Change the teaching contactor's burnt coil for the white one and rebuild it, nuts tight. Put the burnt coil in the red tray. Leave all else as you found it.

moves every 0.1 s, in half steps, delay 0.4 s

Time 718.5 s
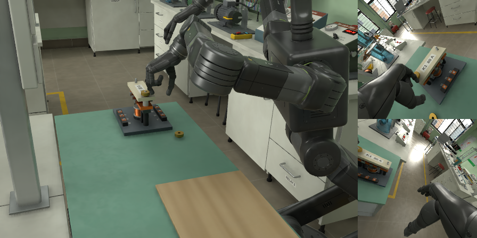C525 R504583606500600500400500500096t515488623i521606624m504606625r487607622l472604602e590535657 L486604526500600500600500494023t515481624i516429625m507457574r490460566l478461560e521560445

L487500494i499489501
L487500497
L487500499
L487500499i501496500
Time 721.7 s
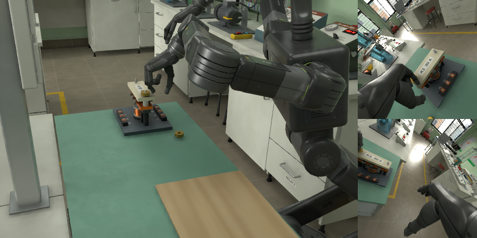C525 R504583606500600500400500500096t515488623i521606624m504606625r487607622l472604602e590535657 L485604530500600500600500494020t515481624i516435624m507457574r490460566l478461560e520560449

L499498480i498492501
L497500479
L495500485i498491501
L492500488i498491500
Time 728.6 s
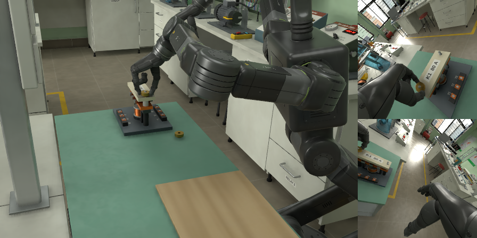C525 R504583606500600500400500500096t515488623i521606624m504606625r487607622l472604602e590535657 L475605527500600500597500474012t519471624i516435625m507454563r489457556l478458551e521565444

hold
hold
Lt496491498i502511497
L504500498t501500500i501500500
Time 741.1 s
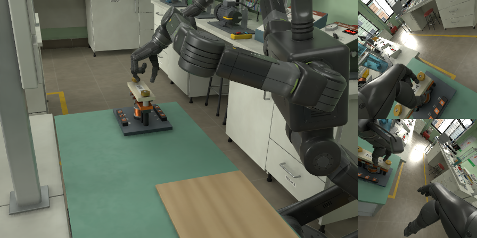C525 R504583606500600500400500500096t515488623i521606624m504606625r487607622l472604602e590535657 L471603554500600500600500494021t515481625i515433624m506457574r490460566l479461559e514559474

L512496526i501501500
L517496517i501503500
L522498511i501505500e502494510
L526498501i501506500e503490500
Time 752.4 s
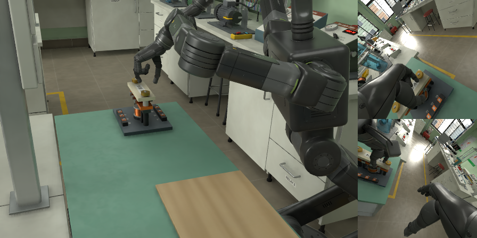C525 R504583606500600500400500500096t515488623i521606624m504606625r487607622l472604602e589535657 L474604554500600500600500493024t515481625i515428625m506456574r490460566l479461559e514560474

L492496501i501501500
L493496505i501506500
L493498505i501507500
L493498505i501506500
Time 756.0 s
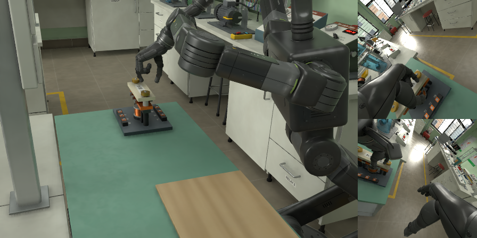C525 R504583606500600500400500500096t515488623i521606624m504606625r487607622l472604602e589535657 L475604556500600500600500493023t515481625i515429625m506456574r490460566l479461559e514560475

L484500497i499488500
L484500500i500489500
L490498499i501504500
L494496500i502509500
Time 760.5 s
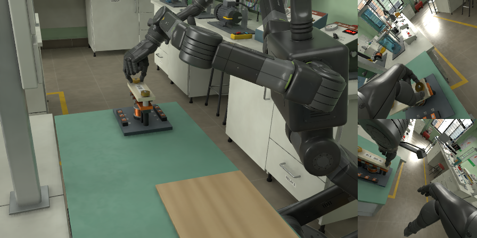C525 R504583606500600500400500500096t515488623i521606624m504606625r487607622l472604602e590535657 L465605558500600500594500534011t517472624i516435625m506456565r490459558l479459552e515560491

L503498500502558501500
L503496500500546500500
L503496500501532498500t496479493i504521493r500499499
L501498498500494500500
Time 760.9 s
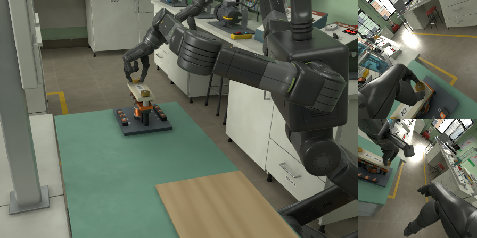C525 R504583606500600500400500500096t515488623i521606624m504606625r487607622l472604602e590535657 L464605558500600500600500492011t519471624i515435625m506456563r490458557l478459551e513561480

hold
hold
hold
hold
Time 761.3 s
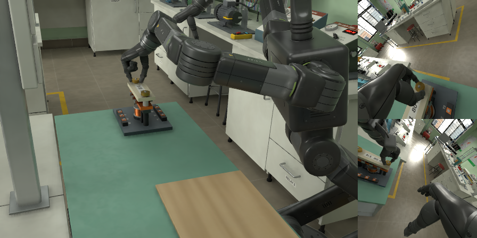C525 R504583606500600500400500500096t515488623i521606624m504606625r487607622l472604602e590535657 L464605558500600500592500460011t519471624i515435625m506455563r490458556l478458551e513565473

hold
Lt496479493
hold
hold
hold
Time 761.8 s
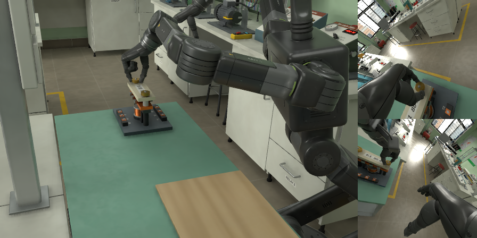C525 R504583606500600500400500500096t515488623i521606624m504606625r487607622l472604602e590535657 L464605558500600500595500468011t517471624i516435625m506455563r490457556l478458551e513564474

Lt497484495i502516495
L503500500t499495499i501506499
Lt500501500i500499500
Lt500501500i500499500
Lt500502500i501498500
L503496497t500502500i501498500
L504482495t499507500i500494500m500500502r500501501l500501501
L505464494502498501500t499504500i499496500m500501504r500501502
L519446485502492501500t499508500i499493500m500501507r500502506l501502505
L536438473500484500500t499511500i499489500m500501507l500501503e514456483
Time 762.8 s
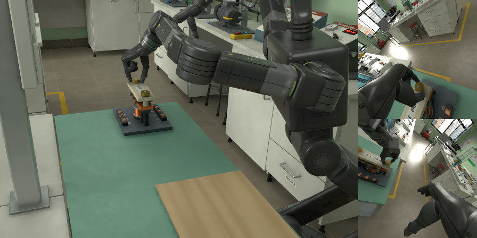C525 R504583606500600500400500500096t515488623i521606624m504606625r487607622l472604602e590535657 L465605558500600500595500467015t517474624i517431625m506455563r490457556l478458551e513564474

L555444461500474500500t498512500i499489500m500500506
L569458451500466500500t499508500m500500504r500500502l501502503
L574470448498462499500r500500502
L576472447498462499500r500500502l501501503
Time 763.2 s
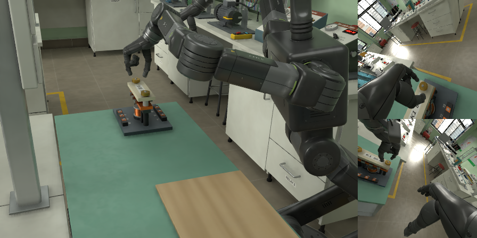C525 R504583606500600500400500500096t515488623i521606624m504606625r487607622l472604602e590535657 L467598556499600500596501471024t516480624i516425626m506457568r490459560l478460554e514561473

L578474446498462499500m500500501r500500502
L580472445500462500500r500500502e530448478
L578472446498462499500r500500502l500500501e547422480
L573474450500464497500e553420482
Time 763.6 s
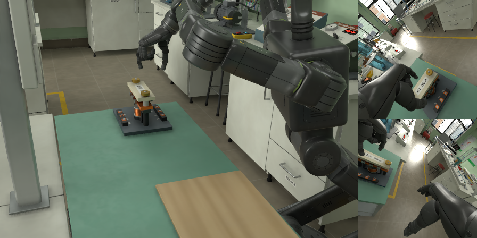C525 R504583606500600500400500500096t515488623i521606624m504606625r487607622l472604602e590535657 L481589547499600500600501495039t515490624i515416625m506457573r490459563l479462557e517552467

L558480461500472497500e546436490
L536486473498482499500l500499501e535454493
L517492486498492499500e520476499
Le508490499
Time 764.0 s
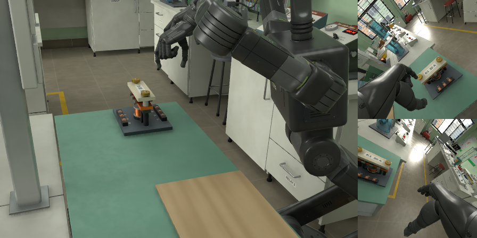C525 R504583606500600500400500500096t515488623i521606624m504606625r487607622l472604602e590535657 L497584536499600500598501522039t515491624i515416625m506457574r490460566l479462559e523542462

hold
hold
hold
hold
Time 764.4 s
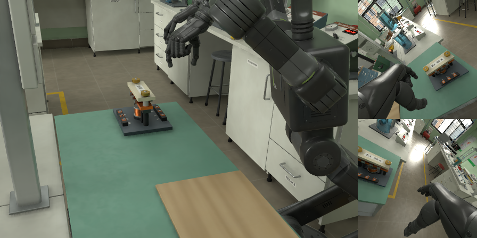C525 R504583606500600500400500500096t515488623i521606624m504606625r487607622l472604602e590535657 L503582531499600500594501533039t515491624i515416625m506457574r490459566l478461560e531532460

hold
hold
hold
hold
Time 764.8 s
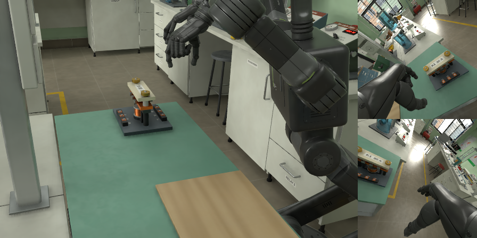C525 R504583606500600500400500500096t515488623i521606624m504606625r487607622l472604602e590535657 L503582531500600500594501533039t515491624i515416625m506457574r490459566l478461560e531531460

hold
hold
hold
hold
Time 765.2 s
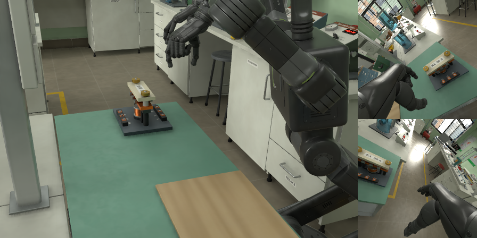C525 R504583606500600500400500500096t515488623i521606624m504606625r487607622l472604602e590535657 L503582531500600500594501533039t515491624i515416625m506457574r490459566l478461560e531531460

done
